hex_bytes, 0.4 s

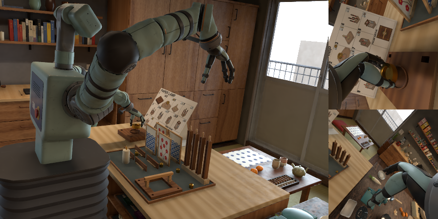R 173 139 894, 0 100 0, 85 0 53, 81, tips 13 -10 103, 18 89 104, 3 89 105. L -125 585 1715, -2 97 26, -99 1 -10, 51, tips 13 -9 107, 20 -73 106, 2 -73 106. Base. Camera 664, 2 27 96, 100 -8 0

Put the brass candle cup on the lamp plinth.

8047FE7FE80080080000080080080080080080080080080080582F88C8008008008D3800800800800800800800800800800800800
